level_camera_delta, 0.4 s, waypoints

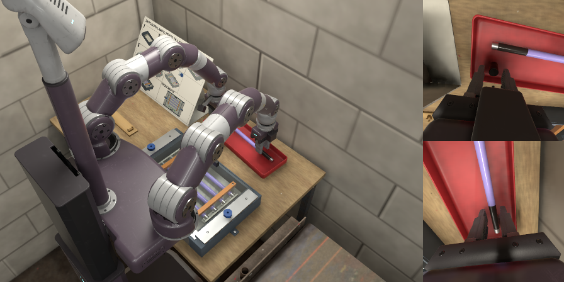R 186 1210 1029, 0 100 0, 77 0 64, 28. L 12 1198 1164, 0 100 0, 64 0 -77, 38. Base. Camera 1241, -1 75 66, 100 1 0

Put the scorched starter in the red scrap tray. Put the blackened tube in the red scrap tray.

R483421466500500500519 L472420478500500500512 B500500500
